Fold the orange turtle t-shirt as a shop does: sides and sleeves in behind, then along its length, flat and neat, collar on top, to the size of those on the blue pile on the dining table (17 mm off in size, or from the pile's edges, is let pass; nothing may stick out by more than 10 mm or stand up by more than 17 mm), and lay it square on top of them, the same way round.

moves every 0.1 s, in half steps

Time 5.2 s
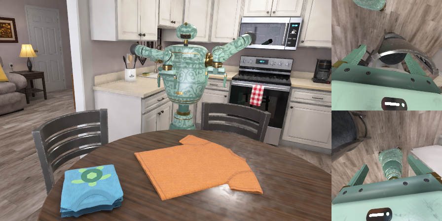C517 R504583651500600500407500538110e445520690 L587572633500600499593500462110e646492667

hold
E490510
E466536
E435568
E411593
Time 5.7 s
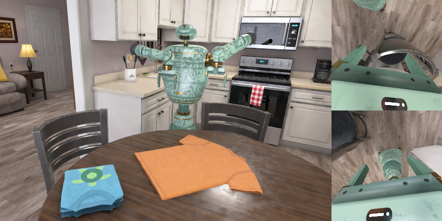C517 R504583651500600500407500538110e445520690 L587572633500600499593500462110e646492667

E405598
E422580
E452549
hold
hold
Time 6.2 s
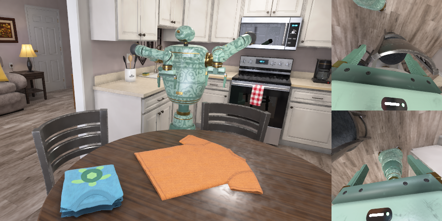C517 R504583651500600500407500538110e445520690 L587572633500600499593500462110e646492667

hold
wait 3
E506496
E527478
E559452
E591424
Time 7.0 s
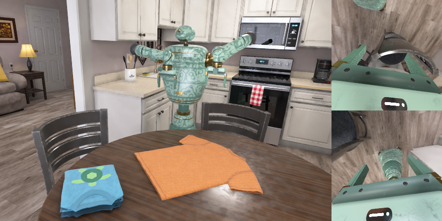C517 R504583651500600500407500538110e445520690 L587572633500600499593500462110e646492667

E611407
E613406
E594422
E561450
hold
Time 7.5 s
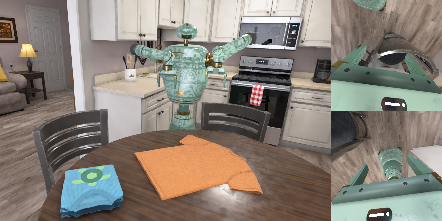C517 R504583651500600500407500538110e445520690 L587572633500600499593500462110e646492667

hold
hold
hold
hold
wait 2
B501500500
